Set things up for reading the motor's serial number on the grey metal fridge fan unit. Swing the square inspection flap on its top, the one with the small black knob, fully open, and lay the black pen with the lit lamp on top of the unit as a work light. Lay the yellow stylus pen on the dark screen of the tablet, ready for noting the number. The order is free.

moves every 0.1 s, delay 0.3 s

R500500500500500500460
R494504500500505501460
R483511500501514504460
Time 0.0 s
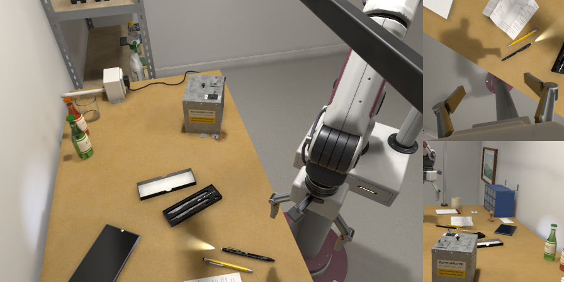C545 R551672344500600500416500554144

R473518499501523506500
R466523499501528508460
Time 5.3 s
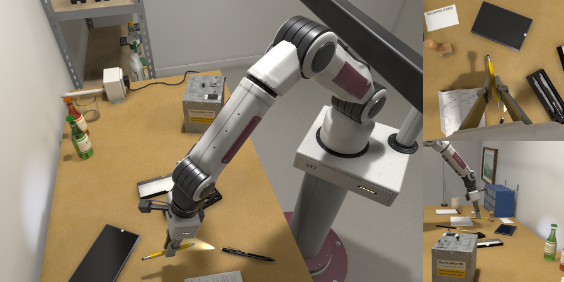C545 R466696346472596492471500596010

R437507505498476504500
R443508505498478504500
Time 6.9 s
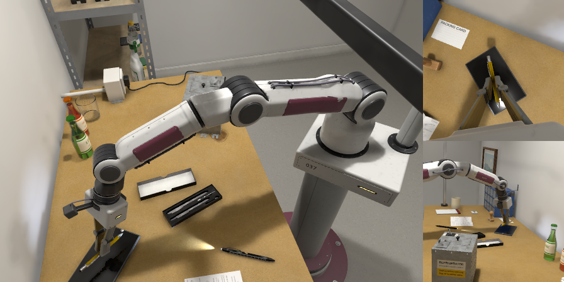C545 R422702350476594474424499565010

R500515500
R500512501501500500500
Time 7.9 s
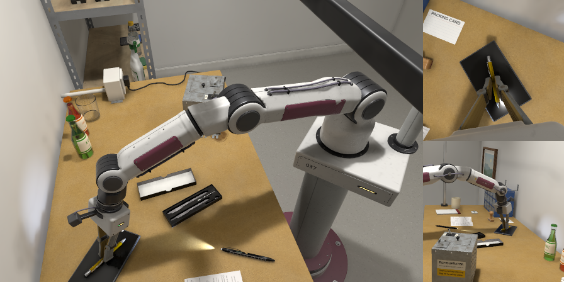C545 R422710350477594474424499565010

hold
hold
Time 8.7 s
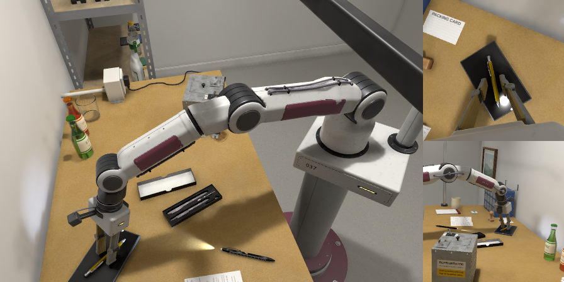C545 R422709350477594475424499565034

R524469552501510495500
R525472556501511495500
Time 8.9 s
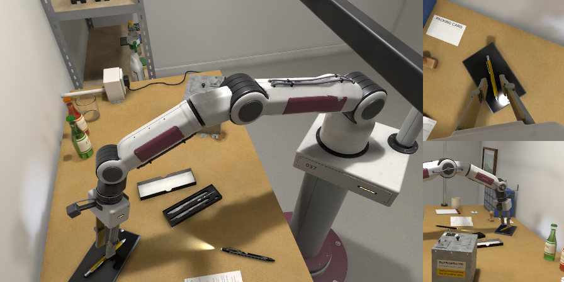C545 R423704352477594475425499566034

R526474557502511495500
R526476558502511495500
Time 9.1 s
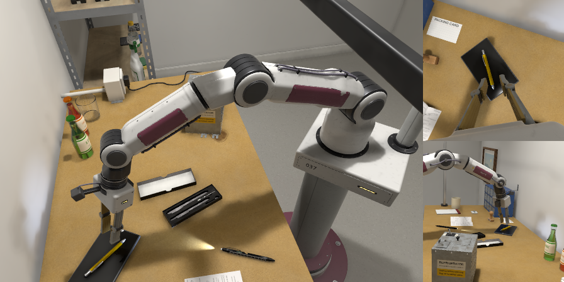C545 R426698359477594476429500570034

R526477558502511496500
R526479558502511496500
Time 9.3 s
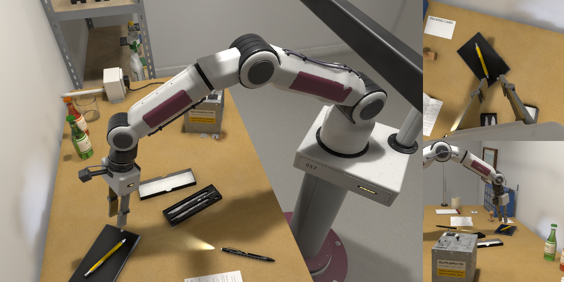C545 R431692371478595478435502576034

R526479559502511496500
R527480559502511496500
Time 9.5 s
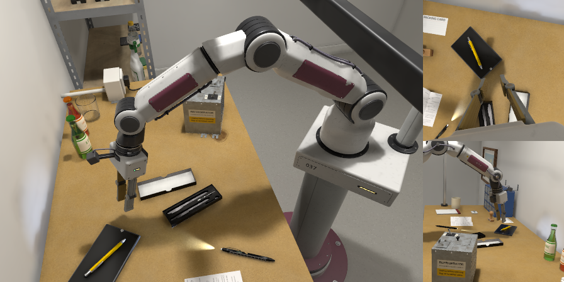C545 R436688381479596481440503580034

R527481560502510496500
R527481559503510496500
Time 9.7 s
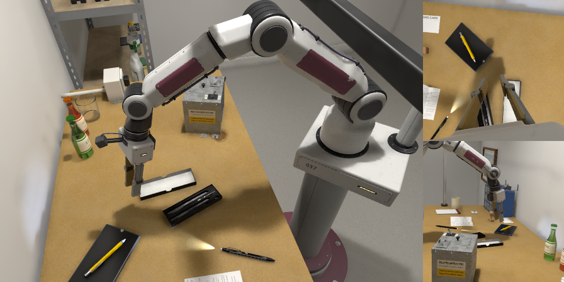C545 R440684391480596483445503584034

R527482560503511496500
R527482559503511496500
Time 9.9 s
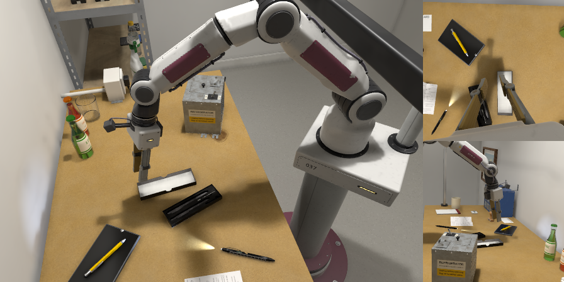C545 R445680401480597485451504587034

R526483560502511497500
R526484560502511497500
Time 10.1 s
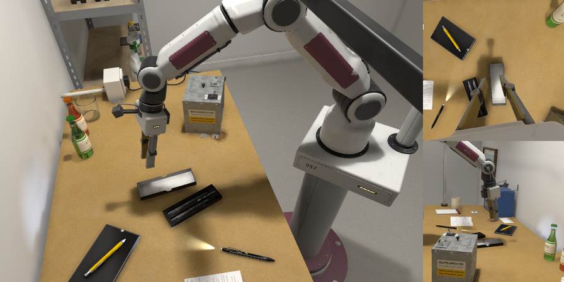C545 R448678409481597486455504589034

R527484560502512497500
R527485560503512497500
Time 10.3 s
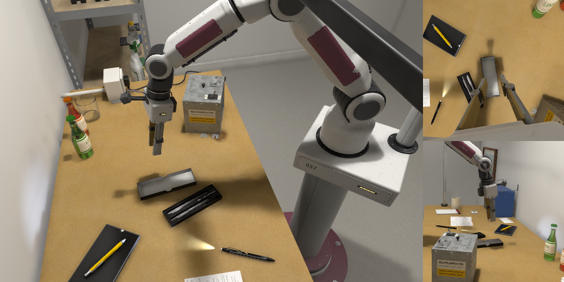C545 R454674422483598490462503593034

R527485560503511497500
R526486560503511497500
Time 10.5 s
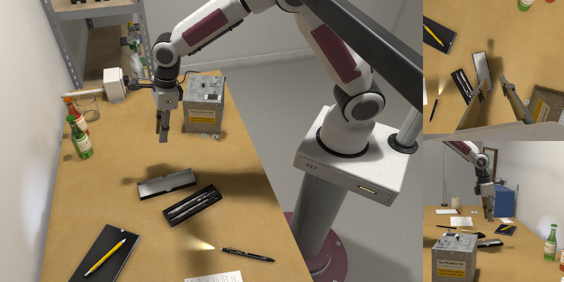C545 R458671432483598491469503595034

R527486560503511497500
R527487561503511498500
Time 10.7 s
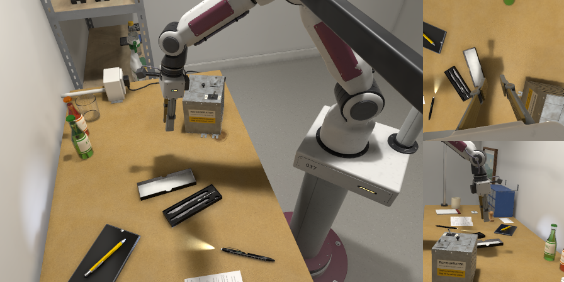C545 R463669442484599494476502597034

R527488561503511498500
R527489561503511498500
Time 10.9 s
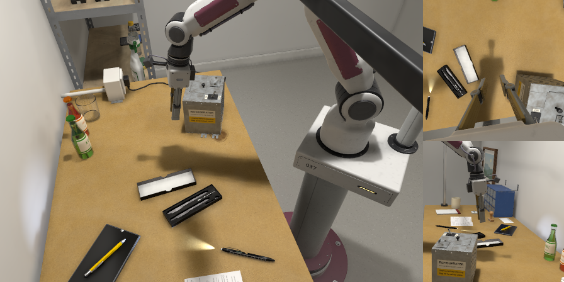C545 R467666453485599496482501598034

R527490561503512498500
R527492560503511499500
